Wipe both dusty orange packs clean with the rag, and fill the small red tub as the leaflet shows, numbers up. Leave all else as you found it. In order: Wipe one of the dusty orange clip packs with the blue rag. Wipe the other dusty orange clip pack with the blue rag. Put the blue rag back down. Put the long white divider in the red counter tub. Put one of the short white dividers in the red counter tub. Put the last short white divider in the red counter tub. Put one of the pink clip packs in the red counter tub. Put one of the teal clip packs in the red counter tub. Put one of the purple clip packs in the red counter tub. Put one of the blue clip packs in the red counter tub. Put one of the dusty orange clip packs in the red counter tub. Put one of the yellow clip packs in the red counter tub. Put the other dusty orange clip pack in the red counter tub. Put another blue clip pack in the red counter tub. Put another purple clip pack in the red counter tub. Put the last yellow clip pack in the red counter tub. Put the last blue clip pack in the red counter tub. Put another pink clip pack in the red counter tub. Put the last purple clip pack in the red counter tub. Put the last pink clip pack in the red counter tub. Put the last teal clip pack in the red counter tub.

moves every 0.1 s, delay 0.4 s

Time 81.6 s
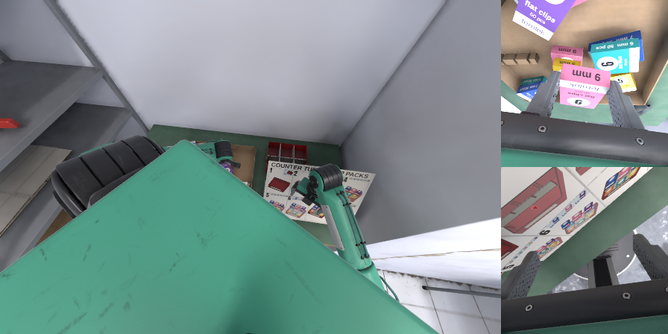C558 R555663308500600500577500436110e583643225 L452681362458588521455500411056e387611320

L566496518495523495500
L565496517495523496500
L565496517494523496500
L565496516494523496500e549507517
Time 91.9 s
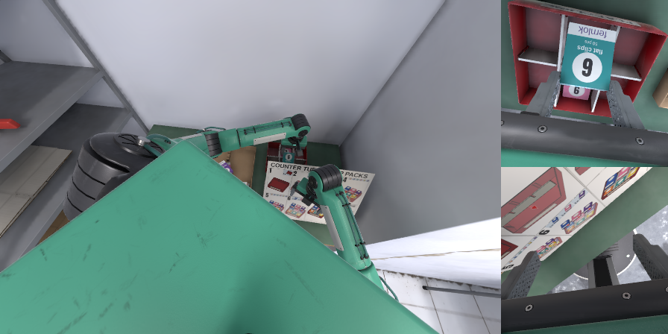C558 R554664307500600500577500436110e581644225 L551676379501600510401499514056e459622349

L500500498
hold
hold
hold
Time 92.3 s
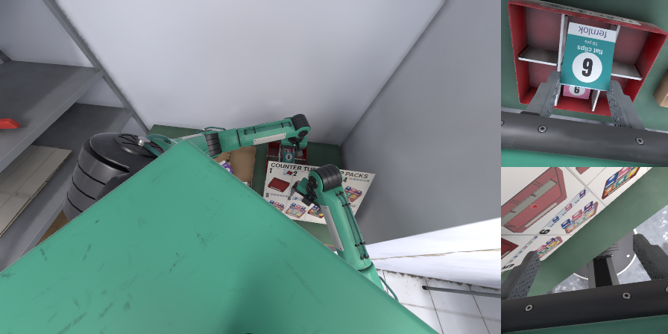C558 R555664307500600500577500436110e582644225 L551676379501600510401500515056e459622349

L500509498
L500521498
L500532498e506511489
L501536498
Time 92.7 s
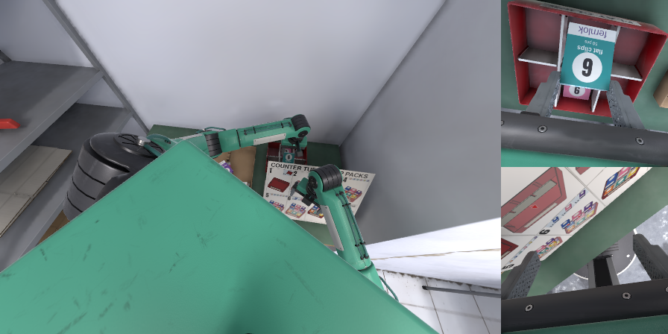C558 R555664307500600500577500436110e582644225 L551676379501600510401500515056e459622348

L500530496
L500520495499500500510
L500508495499500500509
hold
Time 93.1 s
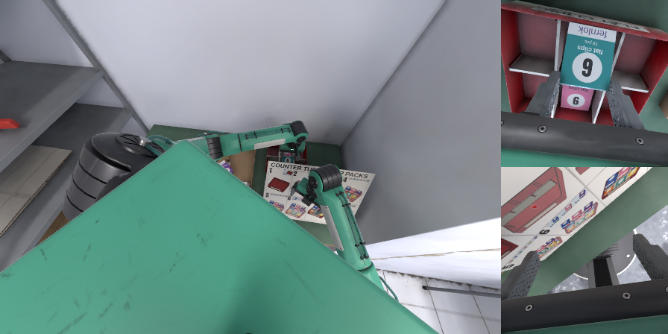C558 R555664307500600500577500436110e582644225 L551686379501600510401500515056e460624346

hold
hold
hold
hold
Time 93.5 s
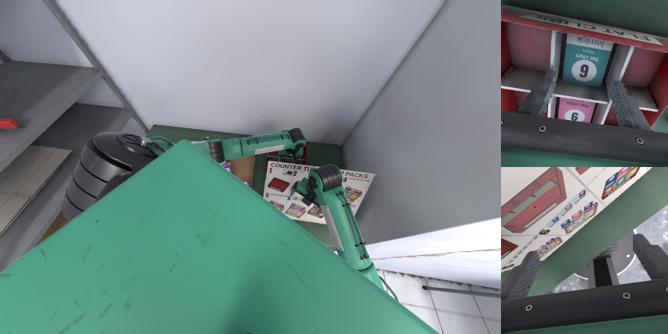C558 R555663307500600500577500436110e582644225 L551694378501600510401500514065e461627343

hold
L499498499
L499498500
hold
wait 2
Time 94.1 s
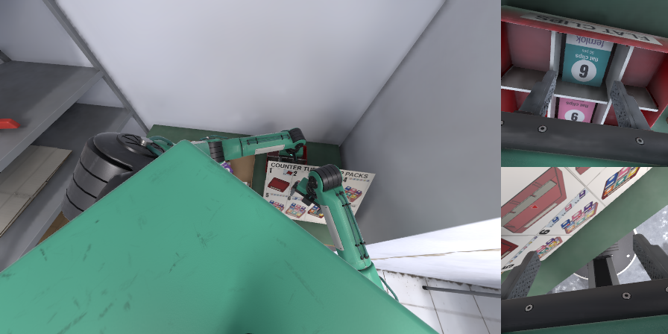C558 R555664307500600500577500436110e582644225 L551694378501600509401500514065e461627343

L500487498
L497475498500500500511
L482468497499499500500
L464469494497498500500
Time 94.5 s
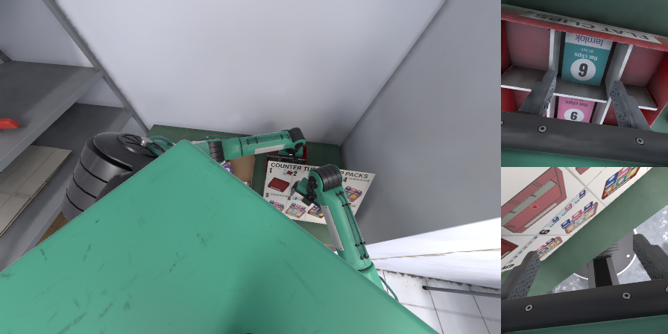C558 R555664307500600500577500436110e582644225 L550694379501600509401500514065e461627343

L446479491495497500500
L437491488494496501500
L432498486493496501500
L433499484493497501500
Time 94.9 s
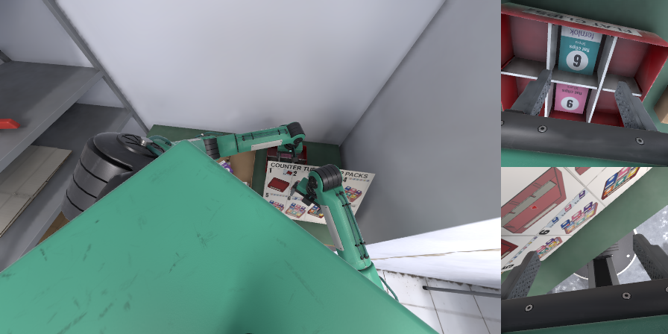C558 R554664307500600500577500436110e581644225 L545684378501600509401500513076e457625346

L434499481493496501500
L435499477494496501500
L436499474494496501500e443476487
L438499472493497501500e445471486
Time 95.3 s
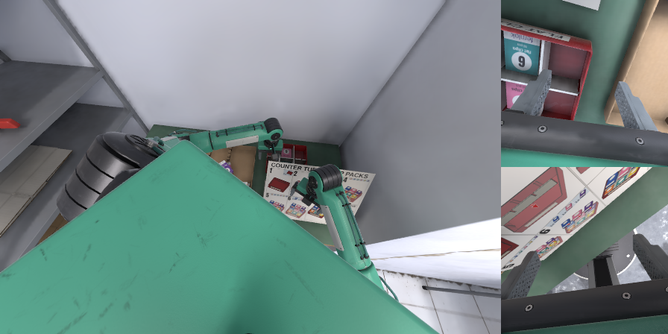C558 R555663307500600500577500436110e582644225 L520680373501600500400501508076e433622345

L440499471493497501500
L443498472494497501500
L456498477495497500500
L471498483496498500500
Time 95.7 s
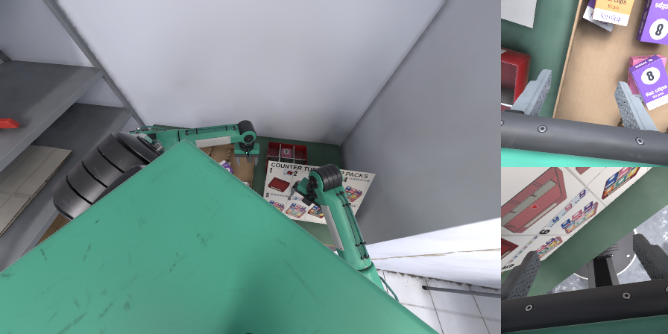C558 R555663307500600500577500436110e582643225 L493680364500600492400501502076e408613341

L485499491
hold
hold
hold
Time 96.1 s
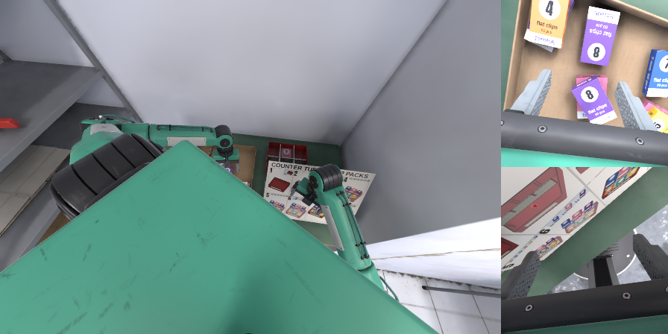C558 R555663308500600500577500436110e583644225 L472680355501599484400501498076e389596337

L500499498
hold
L500499498
L500500498
hold
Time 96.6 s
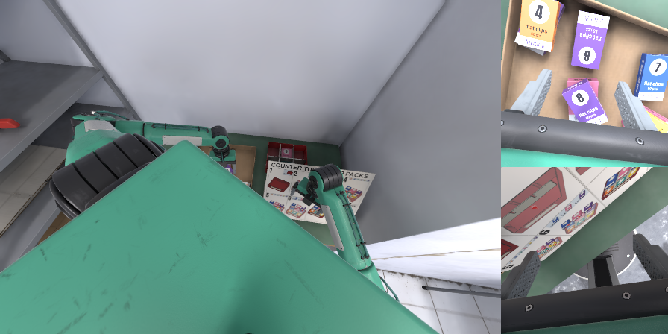C558 R555663307500600500577500436110e583643225 L469680353501598483400500498076e386592337

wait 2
L499511498496500500488
L499524497492500500500
L498538497489500500500
L498546497488500500500
